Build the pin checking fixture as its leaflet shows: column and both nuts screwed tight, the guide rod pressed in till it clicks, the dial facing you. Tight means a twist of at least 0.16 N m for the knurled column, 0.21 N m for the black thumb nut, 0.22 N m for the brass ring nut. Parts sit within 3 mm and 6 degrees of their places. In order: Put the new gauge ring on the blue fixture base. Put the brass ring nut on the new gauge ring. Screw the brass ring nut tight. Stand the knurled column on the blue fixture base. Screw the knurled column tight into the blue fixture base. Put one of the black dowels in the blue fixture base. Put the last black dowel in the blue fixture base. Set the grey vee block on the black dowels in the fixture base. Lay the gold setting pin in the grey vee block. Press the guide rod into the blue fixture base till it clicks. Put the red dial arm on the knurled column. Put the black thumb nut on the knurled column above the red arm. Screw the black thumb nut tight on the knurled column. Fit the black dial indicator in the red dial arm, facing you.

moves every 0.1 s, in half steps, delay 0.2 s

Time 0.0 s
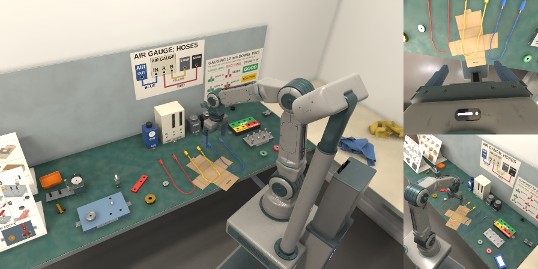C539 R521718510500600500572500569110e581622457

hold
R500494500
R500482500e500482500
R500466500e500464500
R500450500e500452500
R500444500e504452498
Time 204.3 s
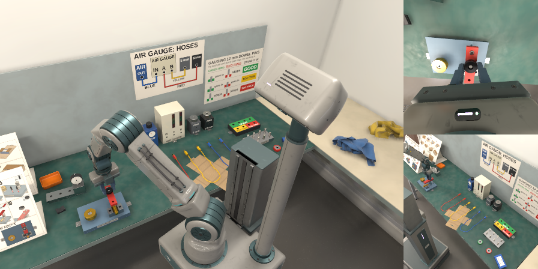C539 R406748457500600500589500545031e446627410

R499498502500616500500
R499498502500618500500
R499498502500618500500
R501498503501618498500
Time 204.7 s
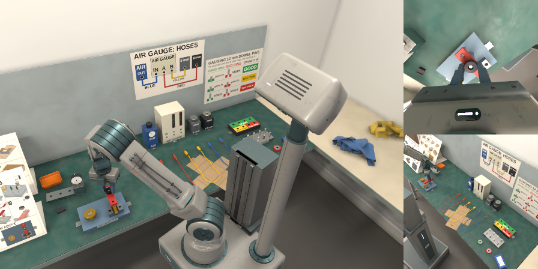C539 R406748457499600499594500466031e441630403

R501498503501616498500
R502498501501616498500
R502498501500616500500
R502498501500618500500
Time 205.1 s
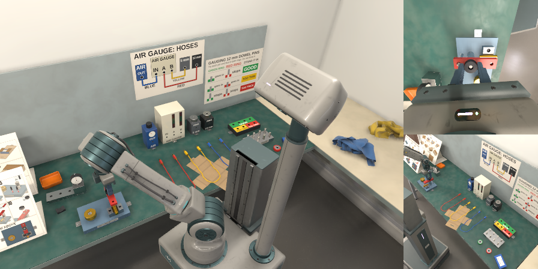C539 R406748457499600500539500408031e436635396

R502498501501618498500
R502498501501618498500
R502498501501618498500
R500498500500610500500
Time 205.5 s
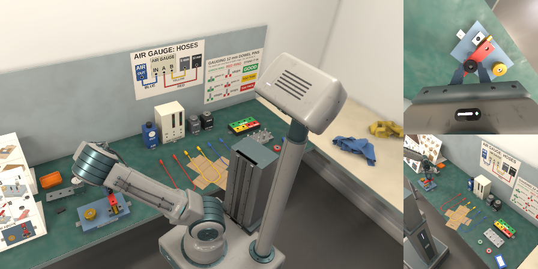C539 R406748458499600500469500405032e432639391

R500498500500574500500
hold
hold
hold
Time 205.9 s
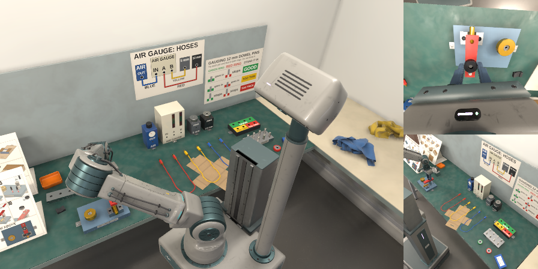C539 R406748458499600500419500441032e428645385

R501500498500534500500
R501500498498562499500
R500500500498552499500
R500500500500522500500
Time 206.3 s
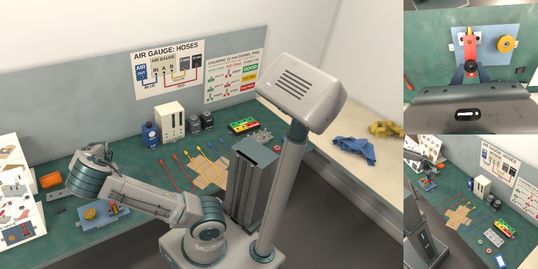C539 R406748458500600500408500460031e427647384

hold
hold
R500500500500502500514
hold
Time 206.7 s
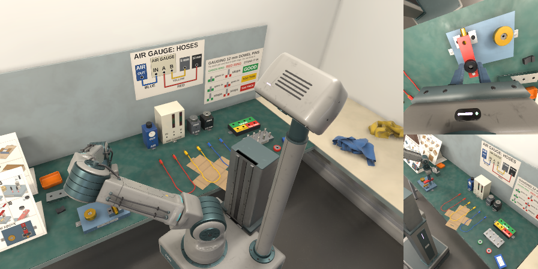C539 R406748458500600500405500468030e427647383

hold
hold
R500498500
R500484500
R497468501500494500500
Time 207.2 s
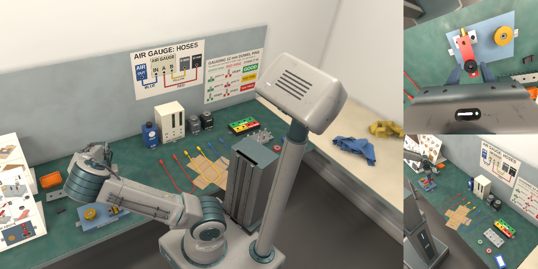C539 R406748458500600500405500468044e427647383

R490464505500466500500e510484504
R477472511500434500500
R465484519500414500500
R456488522500406500521
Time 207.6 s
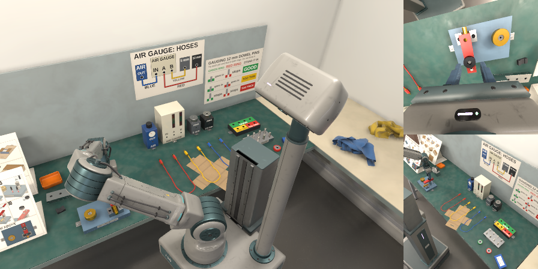C539 R404742458500600500411500455044e428645383

R452492525500402500500
R450494524500400500500
R452494525499402502500
R452492525499402502500
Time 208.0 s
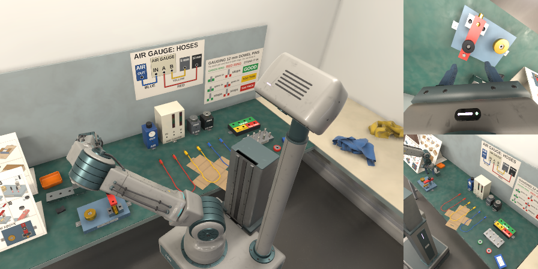C539 R394740463500600500466500406065e429643392

R452492525500402500500
R450492524500402500500
R450490524500402500500
R452490525500402500500
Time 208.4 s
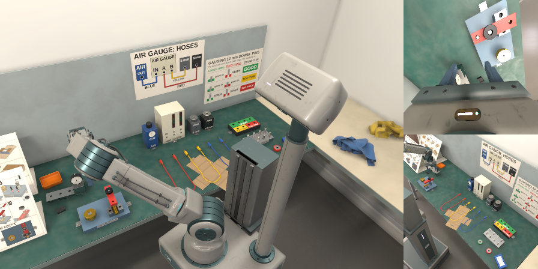C539 R385739467500600500526500404065e430644400

R450490524500400500500e496522542
R449488525499402502500e494526544
R449488525499402502500
R452490525500402500500
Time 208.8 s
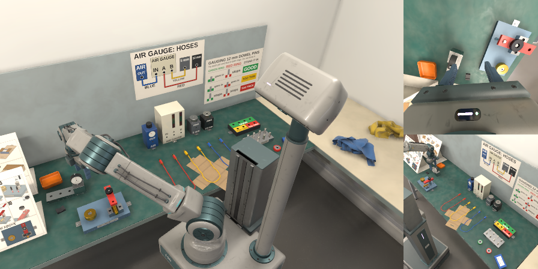C539 R374736473500600500587500450065e429649411

R451494522500404500500
R455500520500410500500
R469508516500426500500
R482514510500444500500
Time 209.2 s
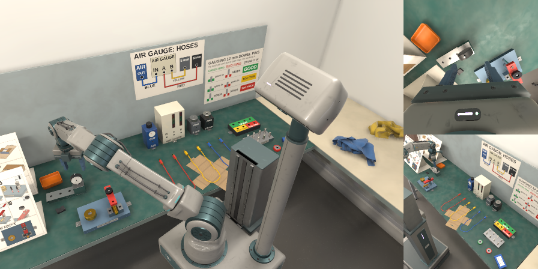C539 R364735477500600500599500515065e428656420

R493510503499468502500
R497504501
hold
hold
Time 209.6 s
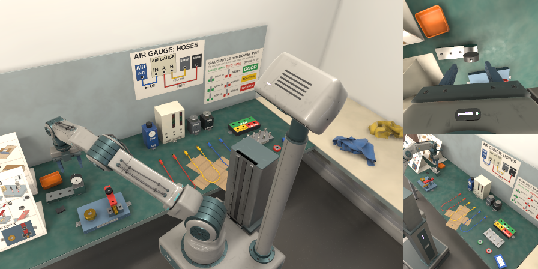C539 R362737479500600500591500541065e428659424

R501522498
R503542499501500498500
R503558499
R500556500
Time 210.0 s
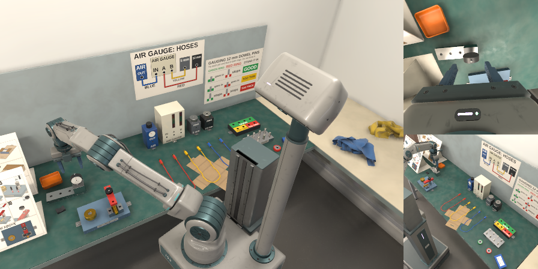C539 R362741479500600500591500541065e427661424

R501552498
R500544500
R500538500
R500530500
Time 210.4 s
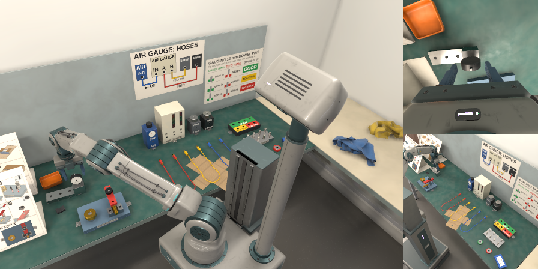C539 R362751479501600500591499541065e425665424

R500516500
R500506500
hold
R500500500500500500477
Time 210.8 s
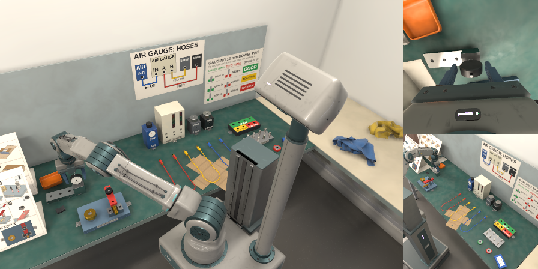C539 R362755479500600500591499541065e425667425

hold
hold
hold
R502496501
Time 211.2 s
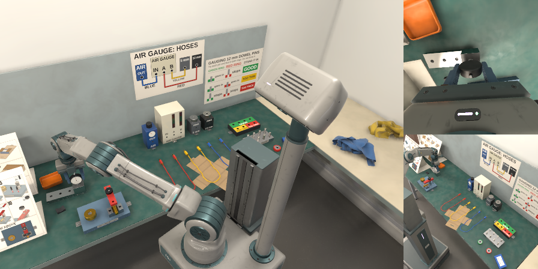C539 R362756479500600500591500541051e425668425

R502482501
R500464500
R501444498
R501434498
R500438500
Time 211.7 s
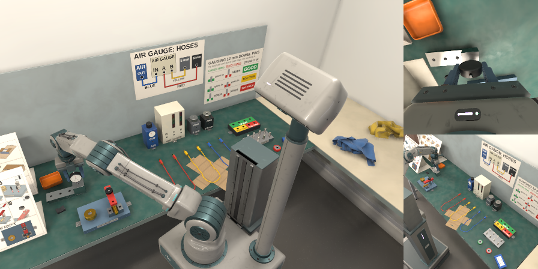C539 R362749479500600500591499541051e426664424

R498450499
R500472500
hold
hold
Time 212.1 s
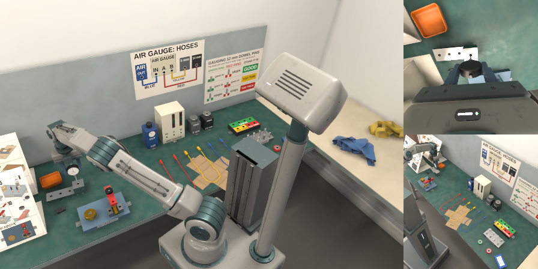C539 R362739479500600500591500541051e427660424

hold
R517478487
R540458473500498500500
R565448455500496500500
R583458445500496500500
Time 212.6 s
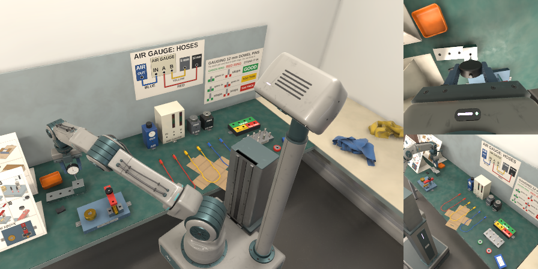C539 R364737478500600500591500541051e429653421

R589468439500496500500e551402435
R592472437498494499500
R595478436498494499500
R595484436
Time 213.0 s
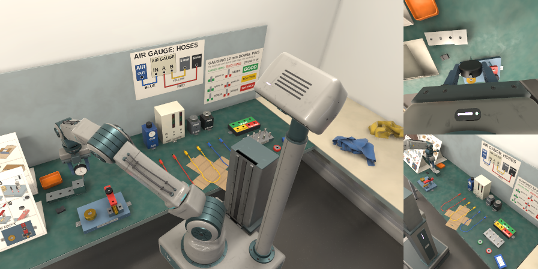C539 R380729467499600501590500543051e440633408

R596490435501496498500
R592496437499494497500
R582504447
R566512458498496499500
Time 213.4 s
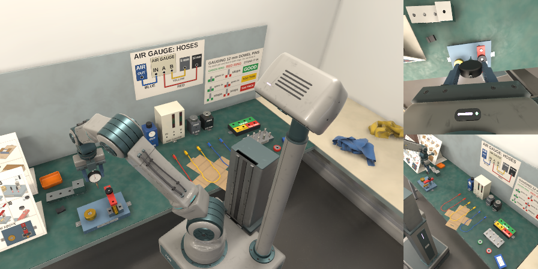C539 R397727455499600500589500546051e450622402

R541518471
R521518485
R508514495
R504510498
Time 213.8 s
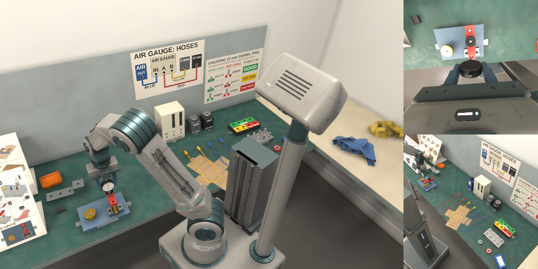C539 R412729446500600500587500549051e459615398

R501504498
hold
hold
R499514502
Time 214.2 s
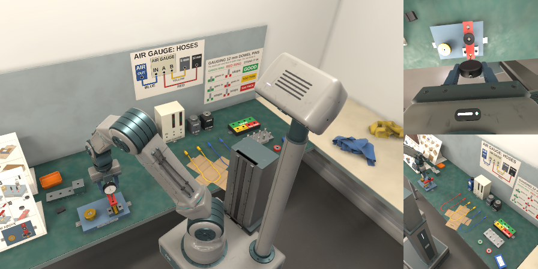C539 R412731446500600500587500549051e459615398

R499526502501498503500
R500534500
R502530501
R501528498
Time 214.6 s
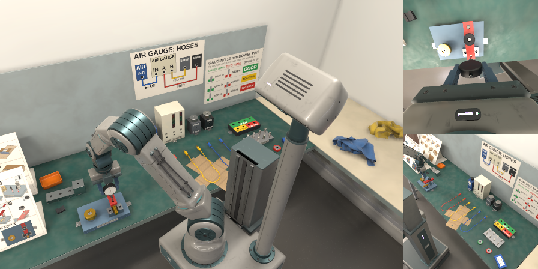C539 R412735446499600500587501549051e457617399

R500524500
R500530500
R500536500
R500528500
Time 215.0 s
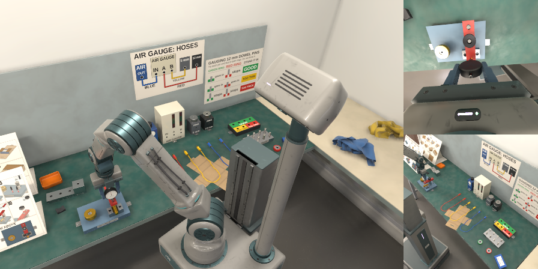C539 R412740446499600500587501549051e453619400

hold
hold
R500502500500500500514
R500502500500500500513
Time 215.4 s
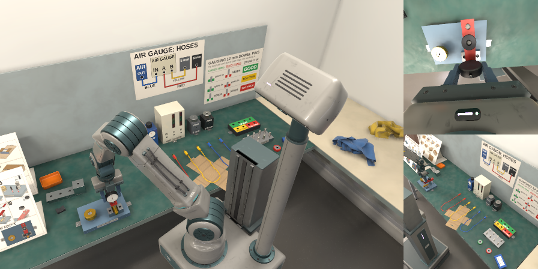C539 R412745446499600500587501549051e452621401

hold
hold
R500494500
R500474500
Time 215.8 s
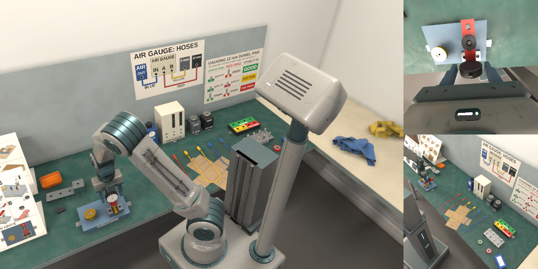C539 R412745446499600500587501549064e451621402

R500450500
R500430500
R501420498
R509416496
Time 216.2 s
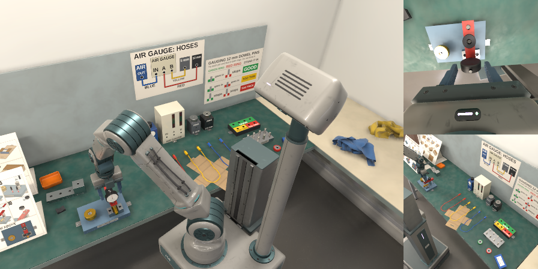C539 R412736446499600500587501549064e456617399

R521416492
R542426481
R558438474
R558454474
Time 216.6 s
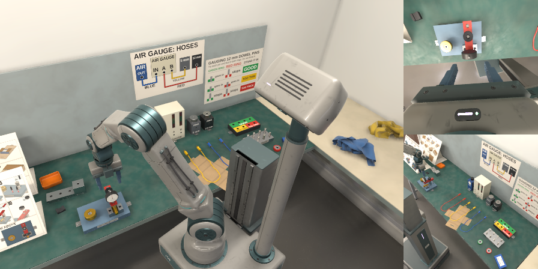C539 R416720444499600500587501549064e469610395

R546468479
R525484490
hold
hold
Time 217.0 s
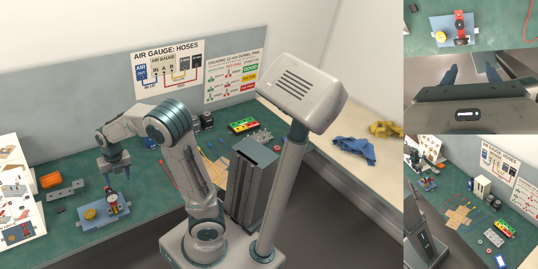C539 R426713440499600500587501549064e483605394

hold
hold
hold
hold
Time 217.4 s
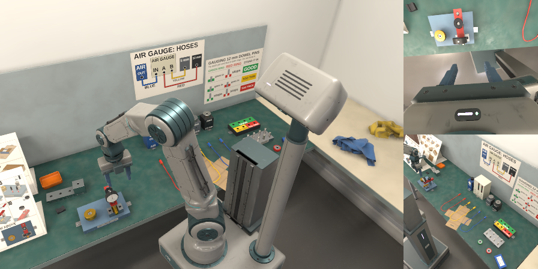C539 R426713440499600500587501549064e483605394

hold
hold
hold
hold
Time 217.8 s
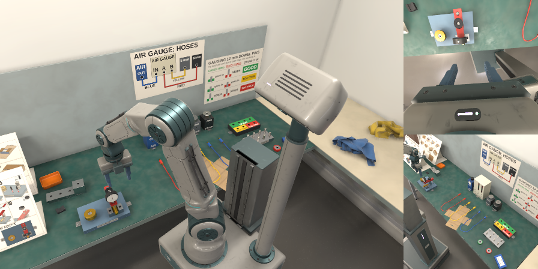C539 R426713440499600500587501549064e483605394

hold
hold
hold
hold
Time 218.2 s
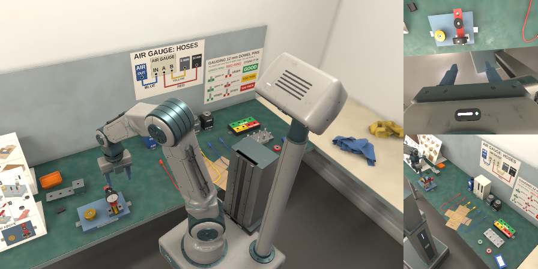C539 R426713440499600500587501549064e483605394

done
